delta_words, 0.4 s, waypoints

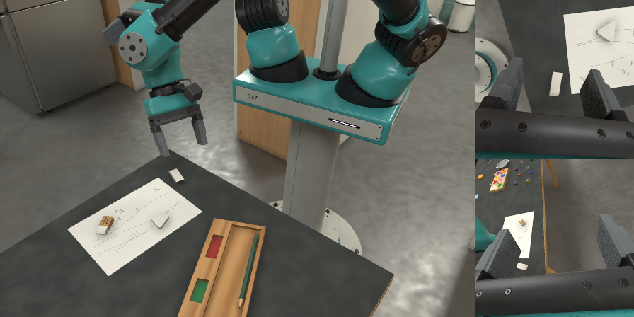R -245 302 808, -59 32 -74, -75 11 65, 94. L -110 449 622, 25 87 -43, -88 1 -48, 70. Camera 549, 0 61 79, 100 0 0

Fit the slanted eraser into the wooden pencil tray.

R right 0 L left 22 down 62 away 10 ccw 1 close 38
